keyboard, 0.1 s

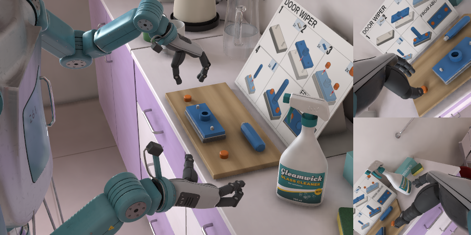R 62 754 926, 34 21 92, 86 33 -39, 96, tips 15 -12 123, 21 106 124, 4 106 125. L 23 814 1415, 0 100 0, -97 0 -26, 46, tips 15 -16 124, 21 -78 125, 4 -77 125. Base. Camera 1710, -1 55 83, 100 2 0

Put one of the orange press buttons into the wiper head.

L> a1 f9 w3
